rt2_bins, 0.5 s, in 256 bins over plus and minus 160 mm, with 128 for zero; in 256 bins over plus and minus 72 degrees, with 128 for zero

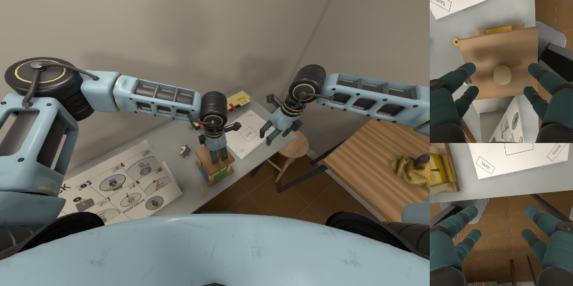R 412 -220 225, 0 0 -100, 49 -87 0, 60, tips 19 -38 131, 19 38 131, -19 38 131, -19 -38 131. L 363 1 190, 1 0 -100, -92 -38 -1, 67, tips 19 42 131, 19 -41 131, -19 -41 131, -19 41 132. Base. Head 0 60. Camera 121 -1 673, 50 0 -87, 0 -100 0

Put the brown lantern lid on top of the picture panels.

0 128 128 128 128 128 128 117 128 128 128 128 128 128 128 128 128 128 128 128 128 128 181 128 128 128 94 128 127 128 128 128 128 128 129 128 128 128 128 128 128 128 128 128
